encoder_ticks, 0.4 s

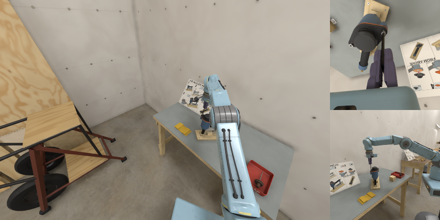R joints -18 59 -17 38 -18 103 14, 731 159 1091, 0 -1 -100, 62 78 -1, 4. Torso joints 583. Camera 20 214 1582, 73 27 -63, 34 -94 0
1840,2714,1859,2479,1841,3216,2213,4,583

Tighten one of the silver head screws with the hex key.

1807,2712,1749,2509,1934,3213,2738,0,583
